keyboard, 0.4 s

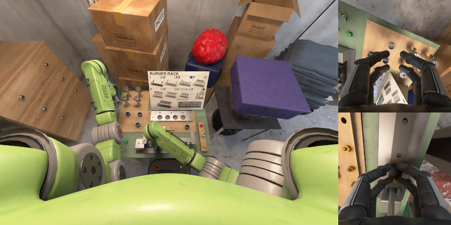R -73 753 169, 0 100 0, 17 0 -99, 9, tips 18 -13 146, 18 13 147, -18 13 146, -18 -13 146. L -340 615 413, 0 100 0, -34 0 94, 22, tips 18 19 146, 18 -19 146, -18 -19 146, -18 19 146. Base. Head 0 62. Camera 804, 0 88 47, 100 0 0

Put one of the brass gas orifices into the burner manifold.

R> x9 thumb 0 10 -2 index 0 -10 -3 middle 0 -10 -4 ring 0 9 -4
